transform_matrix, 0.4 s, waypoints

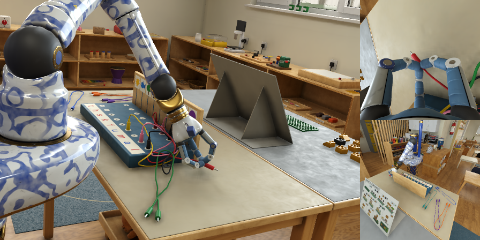R 521 -128 778, 25 -54 -80, -32 73 -60, 2, tips 0 -8 130, 10 3 132, -8 3 132. Base. Camera -364 -764 1244, 73 62 -30, 67 -73 12
matrix: -0.913 -0.320 0.252 0.521 -0.408 0.733 -0.544 -0.128 -0.011 -0.600 -0.800 0.778; gripper: 0.002; thumb: 0.000 -0.008 0.130; index: 0.010 0.003 0.132; middle: -0.008 0.003 0.132
base: 0.000 0.000 0.000

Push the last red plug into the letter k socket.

matrix: -0.832 -0.490 0.259 0.508 -0.544 0.637 -0.546 -0.115 0.103 -0.596 -0.797 0.832; gripper: 0.000; thumb: 0.000 -0.005 0.129; index: 0.001 0.000 0.126; middle: 0.001 -0.001 0.126
